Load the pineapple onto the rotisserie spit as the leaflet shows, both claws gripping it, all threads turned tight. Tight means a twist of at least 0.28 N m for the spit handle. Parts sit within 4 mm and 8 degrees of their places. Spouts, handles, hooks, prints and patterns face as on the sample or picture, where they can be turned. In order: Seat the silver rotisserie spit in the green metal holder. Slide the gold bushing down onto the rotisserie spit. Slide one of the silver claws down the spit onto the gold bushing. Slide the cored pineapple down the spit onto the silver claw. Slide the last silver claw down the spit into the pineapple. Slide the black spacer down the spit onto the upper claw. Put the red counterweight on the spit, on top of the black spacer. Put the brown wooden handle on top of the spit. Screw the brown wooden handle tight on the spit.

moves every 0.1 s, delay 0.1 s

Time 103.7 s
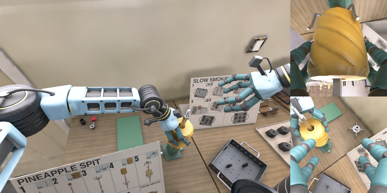C547 R569578322440576525539500592076t519454631i519546631m481546632r481454631e623545235 L534615309556583498504499600085t519550631i519449631m481448631r481551632e431556289 E487547

Lt500501500i500499500m500499500r500501500
L499501499t500503500i500497500m500497500r500503500
Lt500505500i500495500m500495500r500504500
Lt500515500i500486500m500487500r500513500
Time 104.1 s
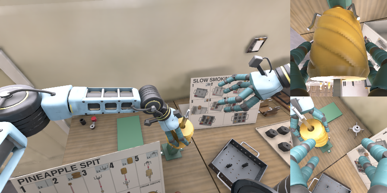C547 R569578322440576525539500592076t519454631i519546631m481546632r481454631e623545235 L535615309556583498504499600090t518553631i519446631m481445631r481554631e431556289 E487547

Li500488500
Lt500508499m500493499
Lm500499500
hold
R499500499500501500500t500506500i500494500m500495500r500505500 L499498499r500499500
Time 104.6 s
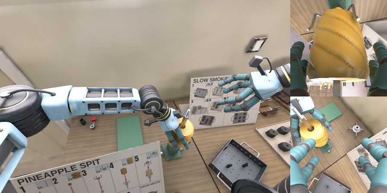C547 R569578322440576525539500592076t519454631i519546631m481546632r481454631e623545235 L535615309556583498504499600112t518566631i519434631m481434631r481567631e431556289 E487547

R497503502500502500500t500512500i500488500m500489500r500511500 L498494499r500499500
R494507505499504500500t500512500 L495489499
R488515512499507499500t500511500i500488500m500489500r500511500 L491480498
R483524519499511499500t500505500i500495500m500496500r500504500 L485472498
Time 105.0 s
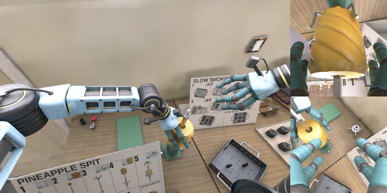C547 R569579323441576526541500591057t519464631i519537631m481538632r481462632e623545235 L534613309556583498504499600112t518566631i519434631m481434631r481566631e430555289 E487547

R478534528500515499500t500504500i500495500m500495500r500505500 L475464498
R473541534500518499500t500503500i500496499m500496499r500504499 L466459497
R469545537500520498500t500507499i500489498m500489498r500511498 L455458495
R468547538500521498500t499500500i500499500m500498500r500502500 L446460494
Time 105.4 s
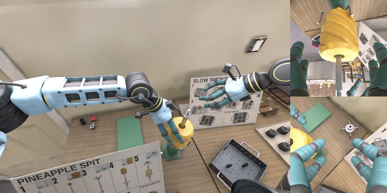C547 R562591333447578534555501584044t519470631i519531631m481532631r481468631e624545245 L527602309556583499504499600112t518566631i519434631m481434631r481566631e422550287 E487547

R467547539500522499500t500498500 L438464492500500501500
R467547539500522499500 L434467489500498500500
R467547540500522499500 L432469487499496500500
R468548540500521499500m500501500r500499500e476540556 L430471486499493500500
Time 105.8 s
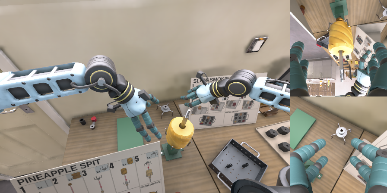C547 R550610349460579546576501565042t519471631i519529631m481529631r481471631e623553264 L504588306556583501502498600112t518566631i519434631m481434631r481566631e404545278 E487547

R468548540500521499500 L429472485499490500500
R468548540500521499500 L429473484499488500500
R470548537500520499500 L429474483499486500500
R473547533500518499500 L429475482499485500500
